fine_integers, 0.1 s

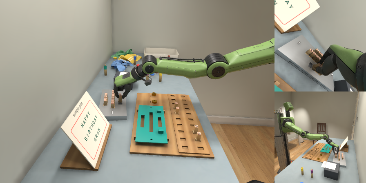R 709 -535 54, 2 -32 -95, 94 -33 13, 1, tips 15 35 124, 16 58 126, 7 45 63, -10 43 56. Base. Camera 971 283 482, -36 -83 -42, -92 38 3
70897,-53502,5449,23386,16278,-2417,129,1510,3493,12440,1580,5753,12556,681,4491,6316,-1026,4275,5628,0,0,0

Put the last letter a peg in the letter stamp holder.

70779,-53455,5225,23388,16272,-2420,0,1658,4898,12007,1835,4239,11976,678,4493,6309,-1022,4201,5684,12,0,3
